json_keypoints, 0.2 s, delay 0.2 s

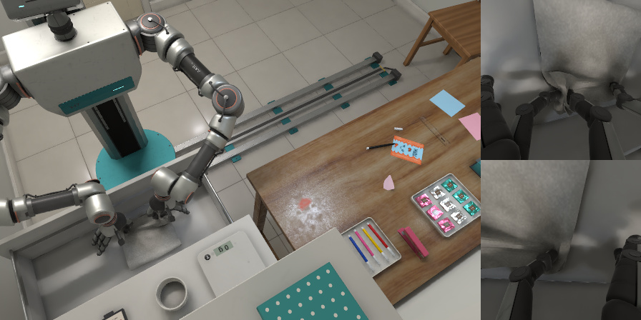R 504 -154 621, 2 0 -100, 12 -99 1, 86, tips 0 -14 146, 23 100 132, 0 89 139, -23 99 132. L 520 0 639, 2 -29 -96, -11 -95 28, 2, tips 0 13 146, 23 -100 131, 0 -6 144, -23 -100 131. Base. Camera 1050 30 1857, -42 25 -87, 51 86 1
{"right": {"points": [501.6, -153.0, 740.7, 497.8, -101.1, 620.3, 510.6, -206.0, 621.1], "thumb": [0.0, -14.0, 146.1], "index": [23.0, 99.8, 131.7], "middle": [0.0, 89.4, 138.7], "ring": [-23.0, 98.9, 131.7]}, "left": {"points": [518.2, 34.1, 753.7, 518.9, -10.7, 641.9, 521.4, 9.8, 635.8], "thumb": [0.0, 13.5, 146.3], "index": [23.0, -99.7, 131.1], "middle": [0.0, -5.8, 144.1], "ring": [-23.0, -100.0, 131.2]}, "base": [0.0, 0.0, 0.000]}

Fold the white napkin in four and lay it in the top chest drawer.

{"right": {"points": [501.4, -163.2, 738.6, 497.4, -113.2, 618.0, 509.8, -215.5, 619.2], "thumb": [0.0, -11.2, 145.2], "index": [23.0, 102.3, 129.3], "middle": [0.0, 89.0, 138.9], "ring": [-23.0, 99.2, 132.3]}, "left": {"points": [518.5, 34.5, 753.8, 519.3, -9.4, 641.7, 521.5, 9.6, 636.0], "thumb": [0.0, 8.3, 143.8], "index": [23.0, -100.0, 130.9], "middle": [0.0, -1.2, 141.9], "ring": [-23.0, -99.4, 131.5]}}
